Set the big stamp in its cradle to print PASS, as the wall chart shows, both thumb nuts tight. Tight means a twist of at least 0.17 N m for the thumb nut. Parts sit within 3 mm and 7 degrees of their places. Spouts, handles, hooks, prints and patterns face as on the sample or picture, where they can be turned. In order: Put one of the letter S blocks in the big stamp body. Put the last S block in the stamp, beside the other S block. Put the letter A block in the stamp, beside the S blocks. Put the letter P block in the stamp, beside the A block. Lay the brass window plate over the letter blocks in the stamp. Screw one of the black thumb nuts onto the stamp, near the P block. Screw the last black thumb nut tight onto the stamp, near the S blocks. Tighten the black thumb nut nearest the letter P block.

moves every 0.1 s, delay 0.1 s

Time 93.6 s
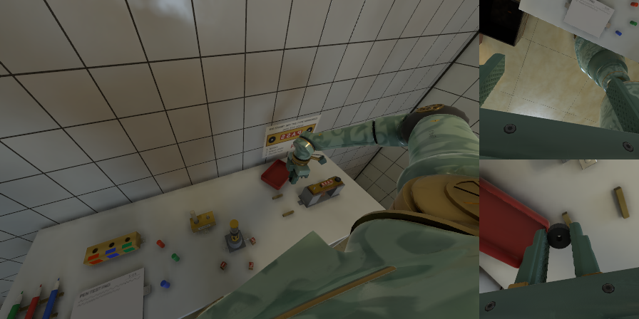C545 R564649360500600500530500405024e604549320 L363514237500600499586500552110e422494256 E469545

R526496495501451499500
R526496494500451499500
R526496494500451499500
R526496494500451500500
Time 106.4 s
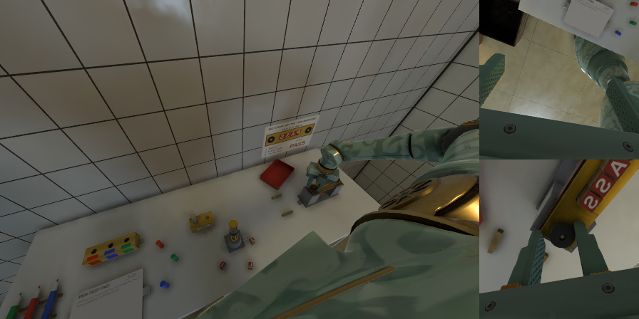C545 R584653354498600501598502480033e614550308 L363514237500600499586500552110e422494256 E469545

R500499500500480500500
hold
hold
hold
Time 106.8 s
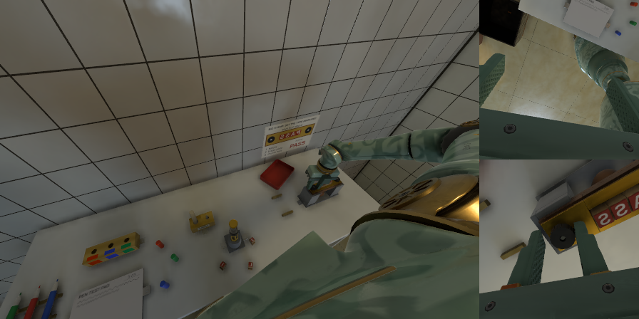C545 R584653354498600500600502505033e614550308 L363514237500600499586500552110e422494256 E469545

R502500499500500498500
R504500499500500497500
hold
hold
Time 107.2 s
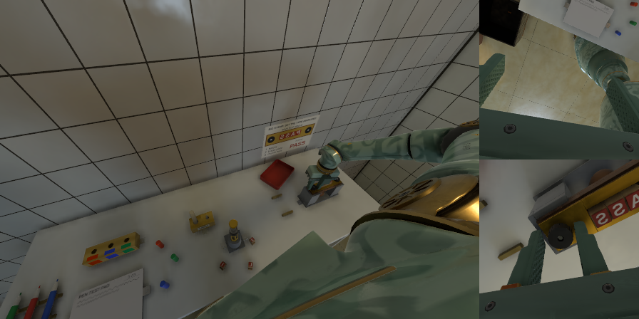C545 R585653354500600500600500505033e614550308 L363514237500600499586500552110e422494256 E469545

hold
R500499499500500500467
hold
hold
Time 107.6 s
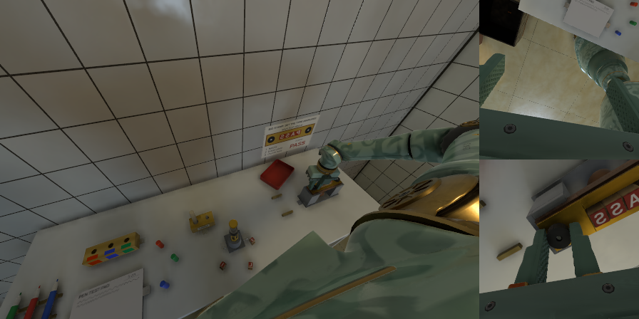C545 R585653353500600500600500505023e614550308 L363514237500600499586500552110e422494256 E469545

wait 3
R500500500500507500500
R500500500500520500500
R500500500500534500500
R500500500500546501500
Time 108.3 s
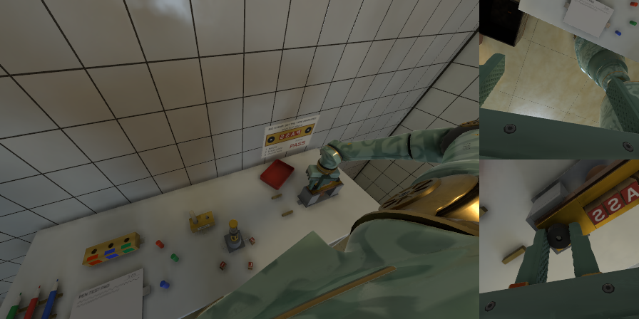C545 R585653354501600500599500485023e614550308 L363514237500600499586500552110e422494257 E469545

R500500499500554501500
R500500499500557501500
R500500499500557501500
R500500499500557501500
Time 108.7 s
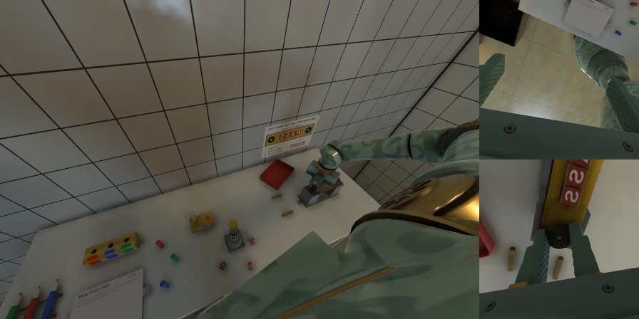C545 R585653353501600500559500419023e614550308 L363514237500600499586500552110e422494256 E469545

R500500500500557501500
R500500500500557501500
R500500500500556501500
R500500500500557501500
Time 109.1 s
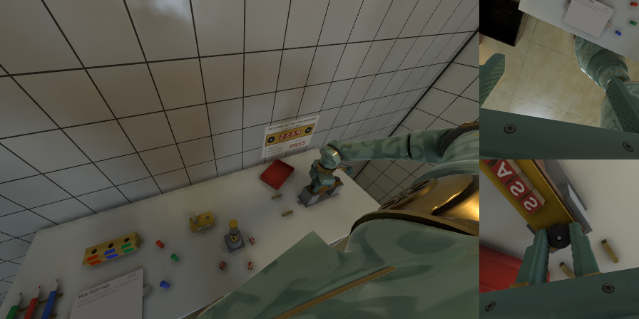C545 R585653353501600500478500402023e614551308 L363514237500600499586500552110e422494257 E469545

R500500500501557501500
R500500500501557501500
R500500500500557501500
R500500500500557501500
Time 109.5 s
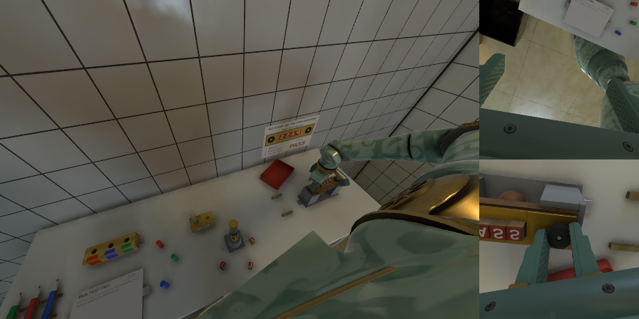C545 R585653353501600500412501452023e614551308 L363514237500600499586500552110e422494257 E469545

R500500500500557501500
R500500500500557501500
R500500500500557500500
R500500500500557500500
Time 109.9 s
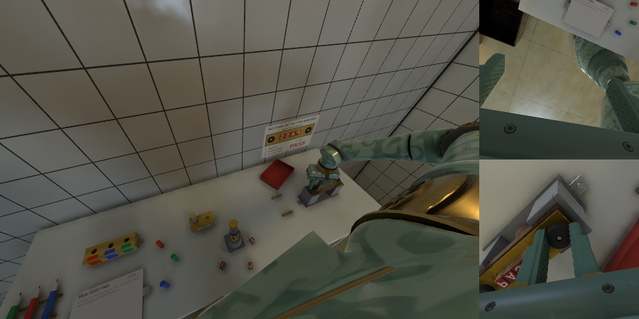C545 R585653353500600500406500534023e614551308 L363514237500600499586500552110e422494257 E469545

R500500500500557500500
R500500500501557500500
R500500500501556500500
R500500500500556500500
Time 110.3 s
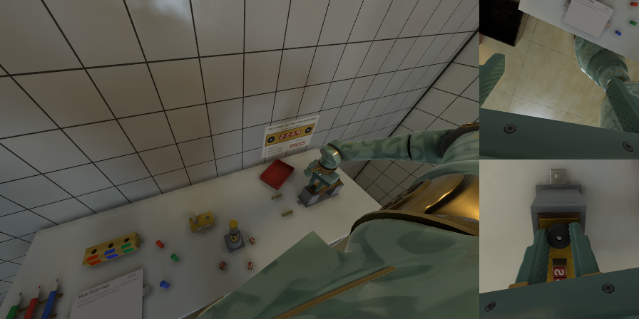C545 R584653353500600500463500593023e614551308 L363514237500600499586500552110e422494257 E469545

R500500500500557500500
R500500500500557500500
R500500500500552500500
R500500499500541500500
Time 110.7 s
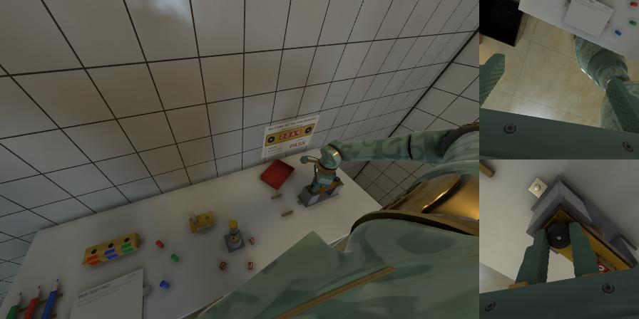C545 R584653353500600500544500590023e614551308 L363514237500600499586500552110e422494256 E469545

R500500499500527500500
R500500499500512500500
hold
hold
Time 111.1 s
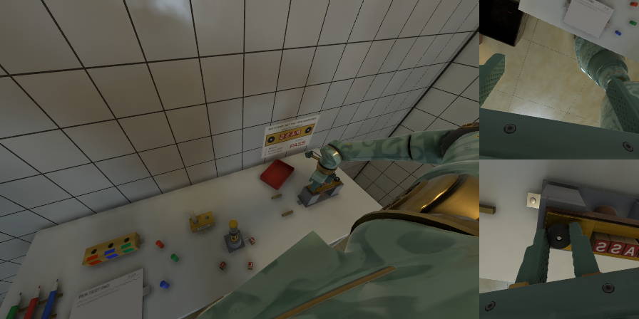C545 R584653353500600500571500570023e614551308 L363514237500600499586500552110e422494256 E469545

R500500500500500500510
hold
hold
hold
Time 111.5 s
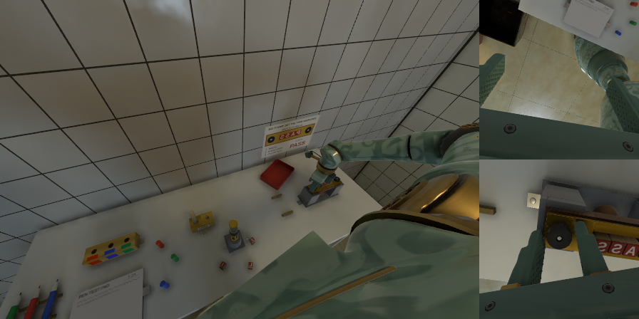C545 R584653353500600500571500570033e614551308 L363514237500600499586500552110e422494256 E469545

R500499500500497499500
R500499500501487499500
R500499499501474500500
R501500499500459500500
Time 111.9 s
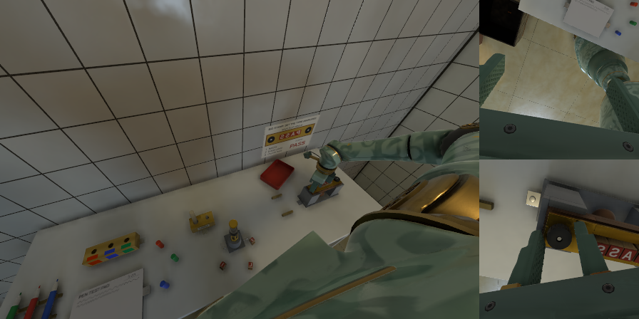C545 R584653353500600501556499583033e615551308 L363514237500600499586500552110e422494256 E469545

R500500499500449500500
R500500500500444500500
R500499500500443499500
R500499500500443499500
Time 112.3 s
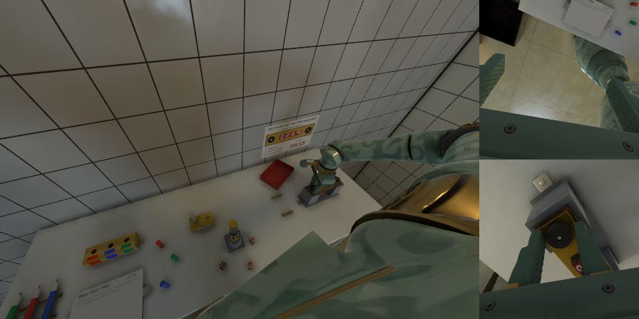C545 R585653353500600500480500598033e614551308 L363514237500600499586500552110e422494256 E469545

R500500500501443500500
R500500500500444500500
R500500499500443499500
R500500499501443499500
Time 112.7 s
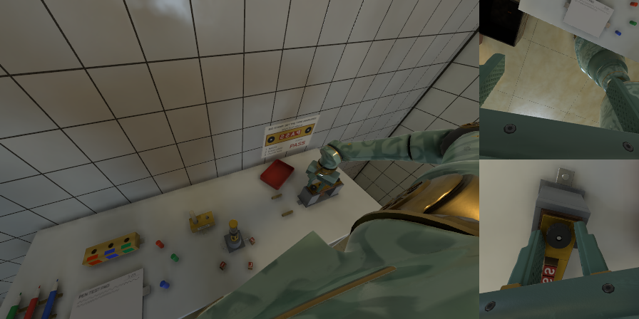C545 R584653353501600500413501550033e614551308 L363514237500600499586500552110e422494256 E469545

R500499500501443500500
R500499500500443500500
R500499500500443500500
R500500500500443500500
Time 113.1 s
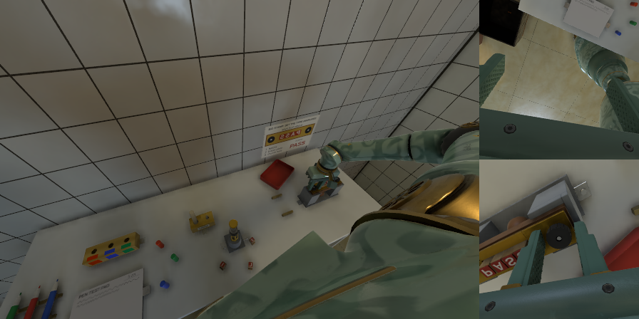C545 R584653353500600500406500467033e614551308 L363514237500600499586500552110e422494256 E469545

R501500500500444499500
R501500499500444499500
R500500499500443500500
R500499500500443500500
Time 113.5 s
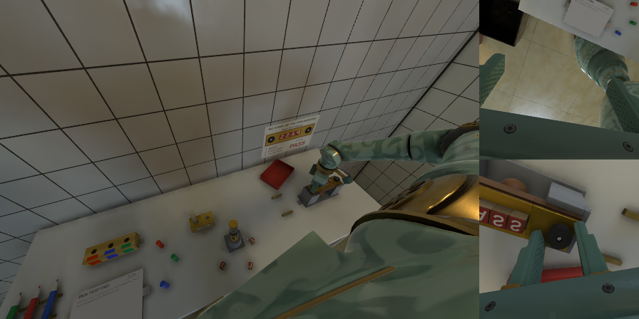C545 R585653353500600500462500408033e614551308 L363514237500600499586500552110e422494256 E469545

R500499500501443500500
R500499500501443500500
R500500500500443499500
R500500500500443499500
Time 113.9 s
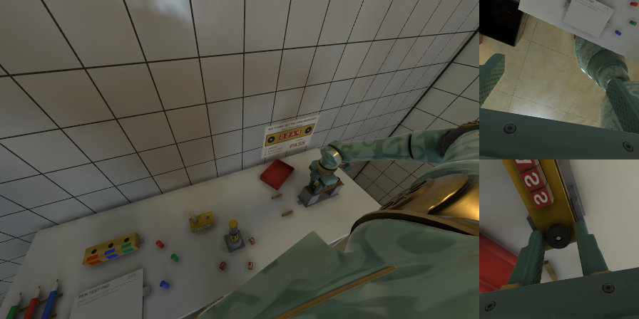C545 R585653353500600501544500410033e614550308 L363514237500600499586500552110e422494257 E469545

R500500500500443500500
R500499500500443500500
R500499500500445499500
R500500499500454499500
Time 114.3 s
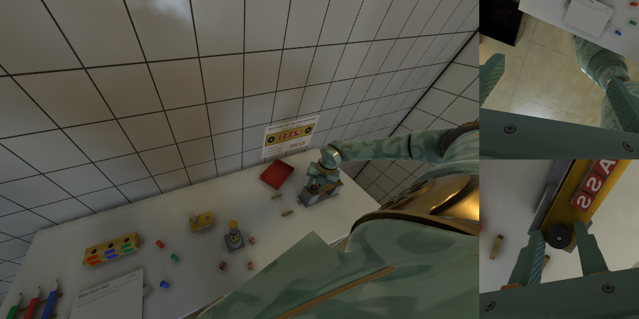C545 R585653354500600500596500473033e614550308 L363514237500600499586500552110e422494256 E469545

R500500499500465500467
R500500500500481500500
R500499500500494500500
hold
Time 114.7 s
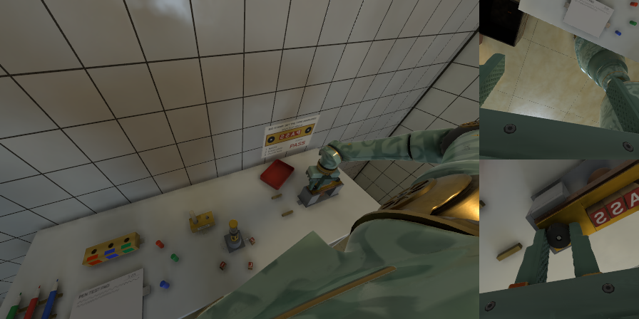C545 R585653353500600500600500505023e614550308 L363514237500600499586500552110e422494257 E469545

R500499500500502500500
R500499500500513500500
R500499500500527500500
R500499500500541500500
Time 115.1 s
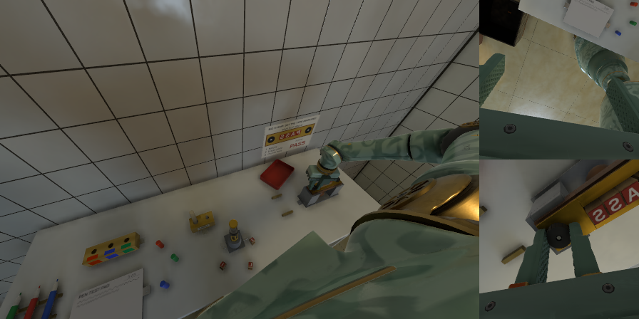C545 R585653353500600500599500485023e614551308 L363514237500600499586500552110e422494256 E469545

R500499500500551500500
R500499500500555501500
R500499500500556501500
R500499499500557501500
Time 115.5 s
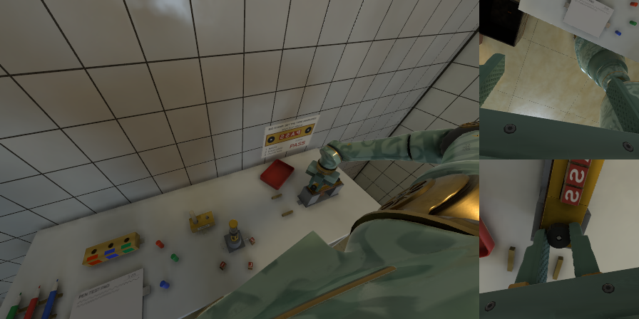C545 R585653353501600500559500419023e614551308 L363514237500600499586500552110e422494256 E469545

R500500499500557501500
R500500500500557501500
R500500500500557501500
R500500499500557501500
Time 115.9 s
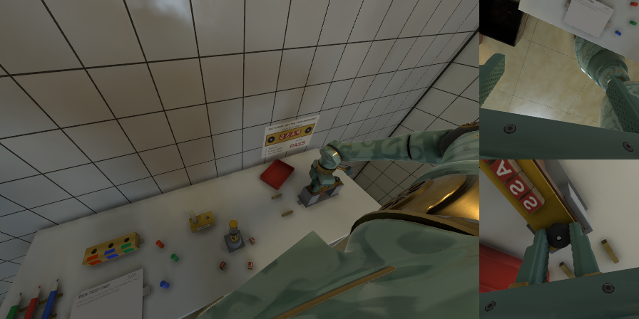C545 R585653354501600500478500402023e614551308 L363514237500600499586500552110e422494256 E469545

R500500499500557501500
R500500499500557501500
R500499499500556501500
R500500499500557501500
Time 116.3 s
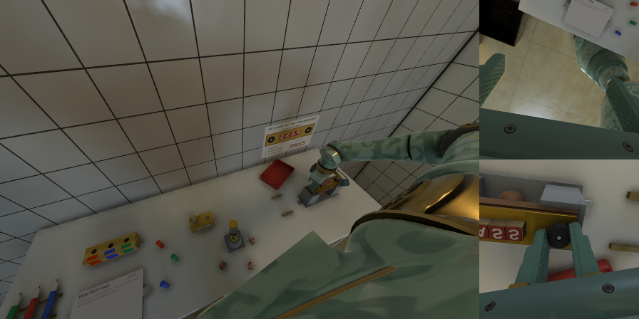C545 R585653353501600500413501451023e614551308 L363514237500600499586500552110e422494256 E469545

R499500500500557501500
R499500500500557501500
R499500500500557501500
R499500500500557501500
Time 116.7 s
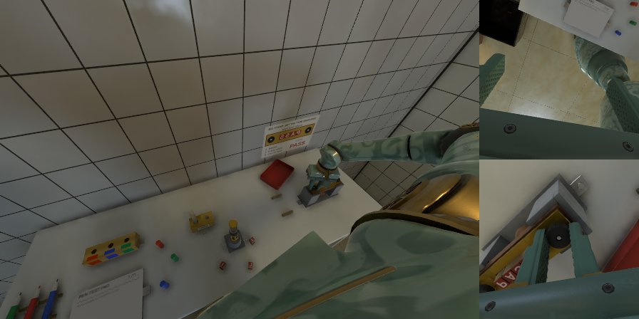C545 R585654353500600500406500534023e614551308 L363514237500600499586500552110e422494257 E469545

R499500500500556500500
R499500500500557500500
R500500500501557500500
R500499500501557500500
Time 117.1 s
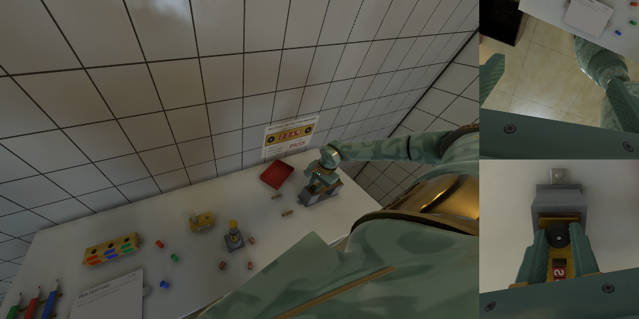C545 R584654353500600500463500593023e614551308 L363514237500600499586500552110e422494257 E469545

R499500500500556500500
R499500500500557500500
R499499500501555500500
R500499500501546500500
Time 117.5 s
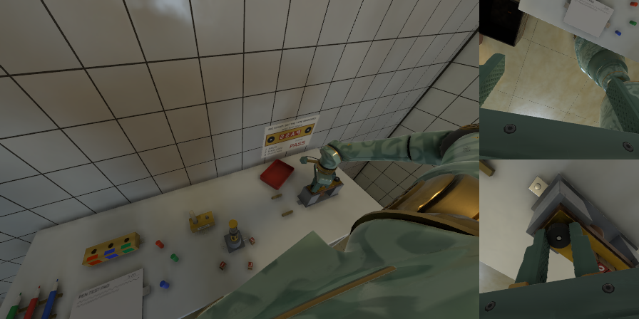C545 R584654353500600500544500590023e614551308 L363514237500600499586500552110e422494256 E469545

R500499500500535500500e499497502
R500499501500520500500
hold
R500499500
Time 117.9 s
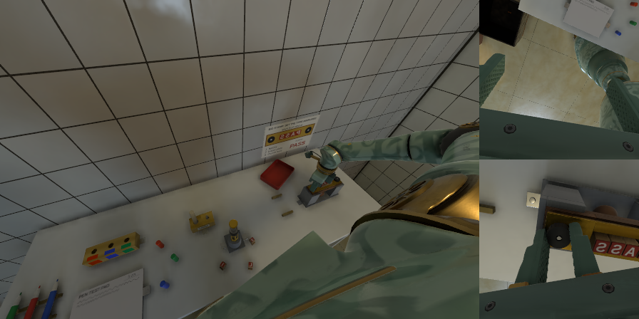C545 R585654353500600500571500571023e614551308 L363514237500600499586500552110e422494256 E469545

hold
R500499500501500500510
hold
hold
hold
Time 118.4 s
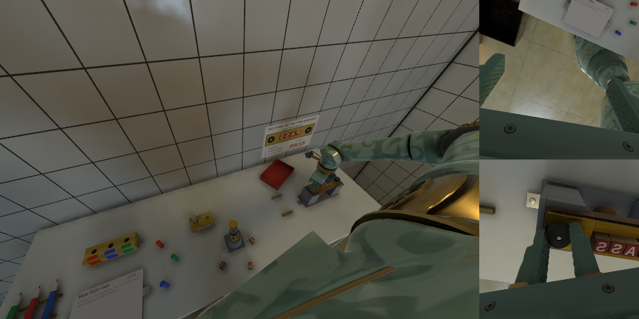C545 R585654353500600500571500570023e614551308 L363514237500600499586500552110e422494256 E469545

hold
hold
R500500499500497499500
R500500499500487499500
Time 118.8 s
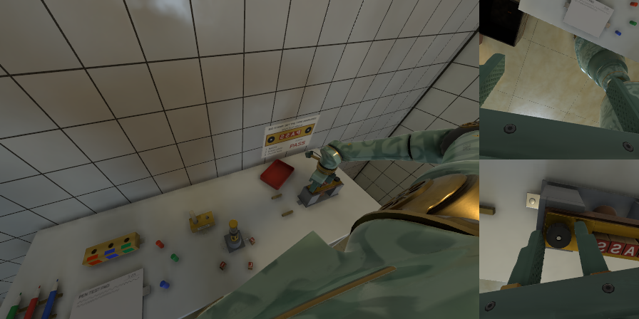C545 R585653353500600500570500572033e614551308 L363514237500600499586500552110e422494256 E469545

R500500500500474500500
R500500500500459500500
R500500500500449500500
R499499500500444500500
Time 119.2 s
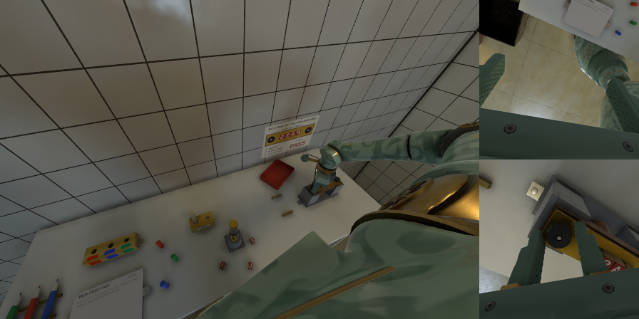C545 R585654353500600500521500598033e614551308 L363514237500600499586500552110e422494256 E469545

R500499500501443500500
R500500499501443499500
R500500499500443499500
R500500499500443499500
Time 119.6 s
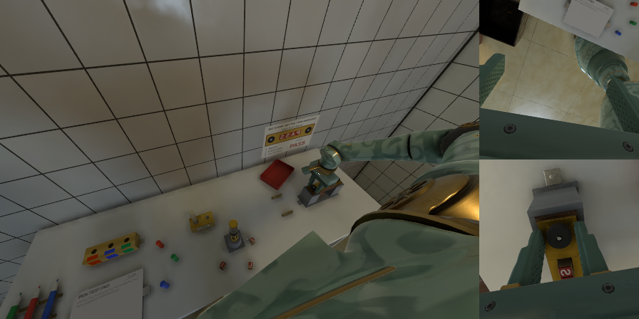C545 R584654353500600500441500580033e614551308 L363514237500600499586500552110e422494257 E469545

R501500499500444500500
R500499500500444500500
R500499500500443500500
R500500500501443500500
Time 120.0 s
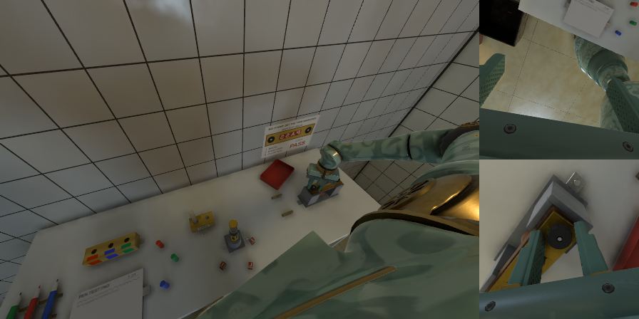C545 R584654353500600500400500509033e614551308 L363514237500600499586500552110e422494256 E469545

R500500500501443500500
R500499500500443499500
R500499500500443499500
R501500499500443500500
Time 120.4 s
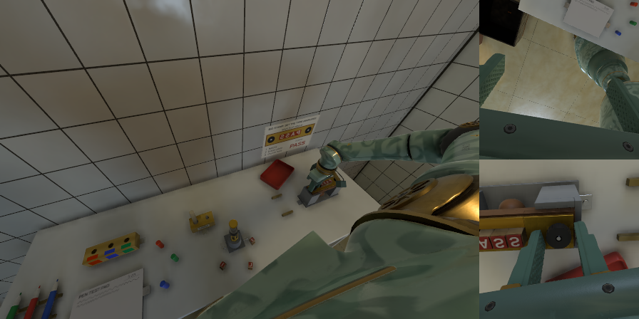C545 R584653353501600500427501431033e614551308 L363514237500600499586500552110e422494256 E469545

R501500499500443500500
R500500500500443500500
R500499500500443500500
R500499500500444500500
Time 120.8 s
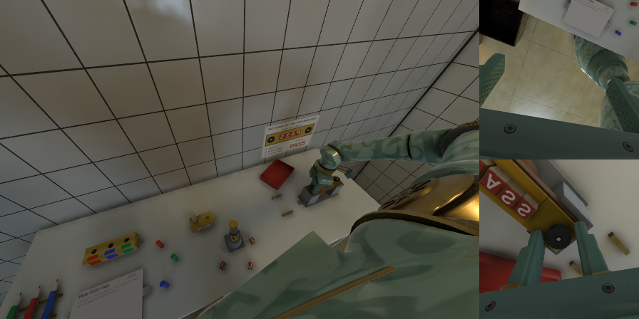C545 R585654353500600500503500400033e614550308 L363514237500600499586500552110e422494256 E469545

R500499500501443499500
R500500500501443499500
R500500500500443500500
R500500500500443500500
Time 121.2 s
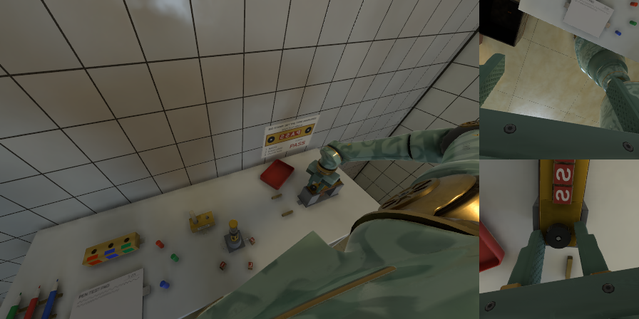C545 R585654353500600500577500436033e614550308 L363514237500600499586500552110e422494257 E469545

R500500500500445499500
R500499500500454499500
R500499499500465500467
R500500499500481500500
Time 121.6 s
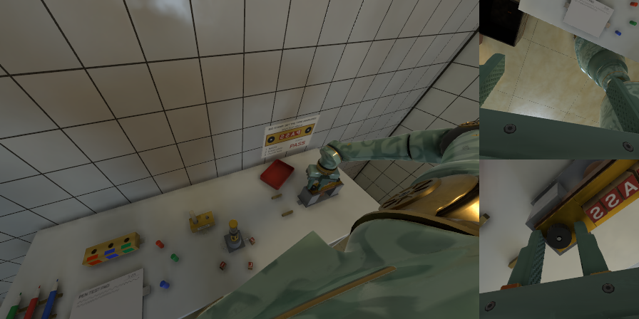C545 R585653353500600500600500500024e614550308 L363514237500600499586500552110e422494256 E469545

hold
R500500500
R500500500500502500500
R500500500500513500500
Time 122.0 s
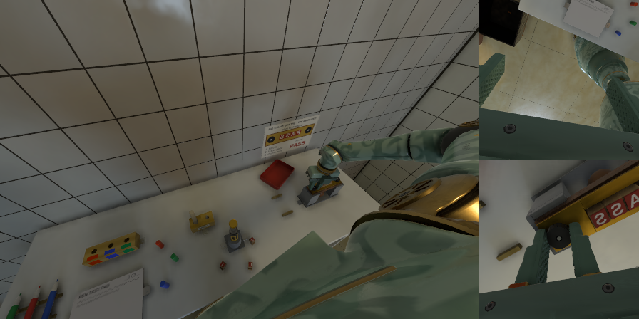C545 R585653353500600500600500504023e614550308 L363514237500600499586500552110e422494257 E469545

R500500500500527500500
R500500500500541500500
R500500499500551500500
R500500499500556501500
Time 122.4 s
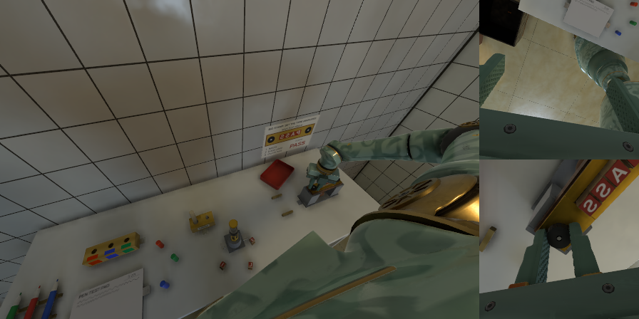C545 R585653353501600500587500450023e614550308 L363514237500600499586500552110e422494257 E469545

R500500499500557501500
R500500500500557501500
R500500500500557501500
R500500500500556501500
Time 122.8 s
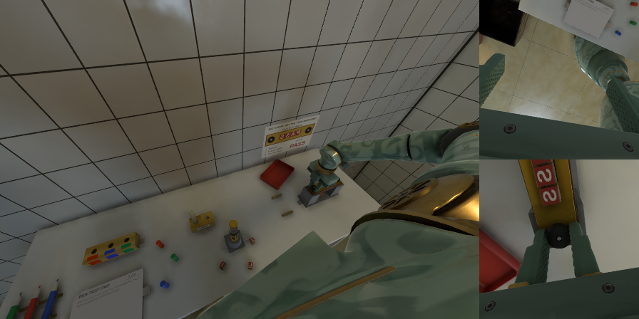C545 R585654353501600500520500402023e614551308 L363514237500600499586500552110e422494257 E469545

R500500500500557502500
R500500500500557502500
R500500500500557501500
R500500499500557501500
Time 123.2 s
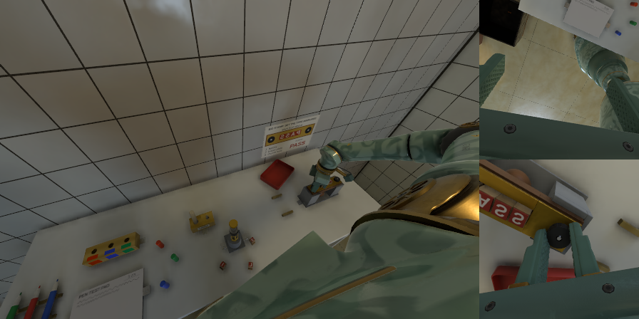C545 R585654353501600500440501420023e614551308 L363514237500600499586500552110e422494257 E469545

R500500499500557501500
R500500499500557501500
R499500500500557501500
R499500500500557501500
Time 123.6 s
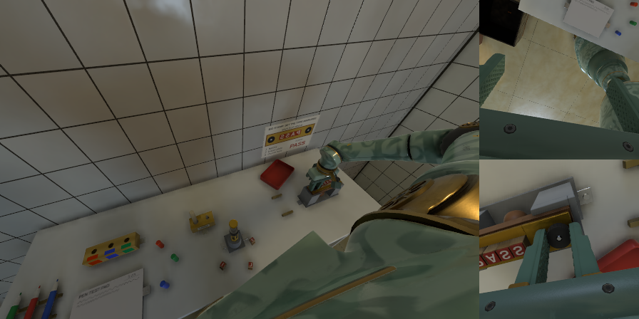C545 R585654353501600500400501492023e614551308 L363514237500600499586500552110e422494257 E469545

R499500500500557501500
R499500500500557501500
R500500500500557501500
R500500500501556501500
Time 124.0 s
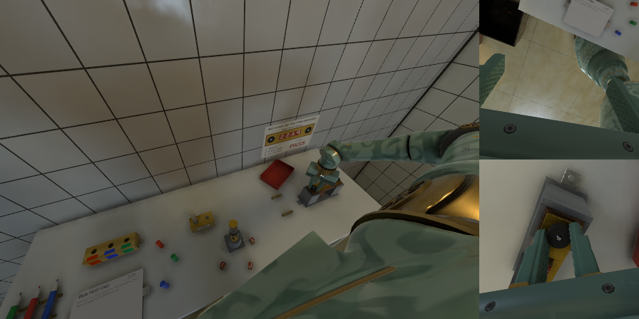C545 R585654353501600500428501569023e614551308 L363514237500600499586500552110e422494257 E469545

R500500500501557501500
R500500500500557501500
R500500500500557501500
R500500500500557500500
